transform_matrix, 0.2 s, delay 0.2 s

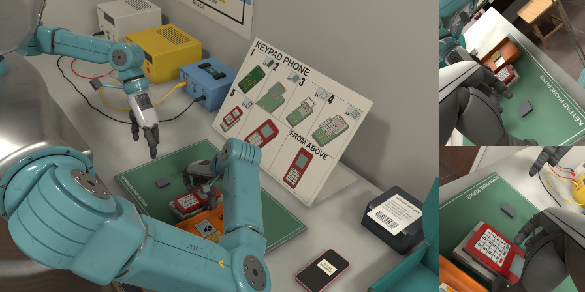R 415 3 32, -8 1 -100, 0 100 1, 35, tips 16 13 112, 16 82 112, 6 45 64. L 365 172 108, -4 4 -100, -2 100 4, 46, tips 15 -5 123, 15 -89 124, 6 -43 74. Base. Camera -11 -621 789, 48 62 -62, 81 -59 4
right matrix: -0.996 -0.003 -0.084 0.415 -0.004 1.000 0.012 0.003 0.084 0.013 -0.996 0.032; gripper: 0.035; thumb: 0.016 0.013 0.112; index: 0.016 0.082 0.112; middle: 0.006 0.045 0.064
left matrix: -0.999 -0.024 -0.042 0.365 -0.025 0.999 0.036 0.172 0.041 0.037 -0.998 0.108; gripper: 0.046; thumb: 0.015 -0.005 0.123; index: 0.015 -0.089 0.124; middle: 0.006 -0.043 0.074
base: 0.000 0.000 0.000

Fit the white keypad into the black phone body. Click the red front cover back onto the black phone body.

right matrix: -0.997 -0.003 -0.083 0.413 -0.004 1.000 0.013 -0.002 0.083 0.013 -0.996 0.066; gripper: 0.046; thumb: 0.016 0.005 0.123; index: 0.016 0.089 0.124; middle: 0.006 0.044 0.074
left matrix: -0.999 -0.023 -0.044 0.348 -0.025 0.999 0.036 0.201 0.043 0.037 -0.998 0.124; gripper: 0.047; thumb: 0.015 -0.004 0.123
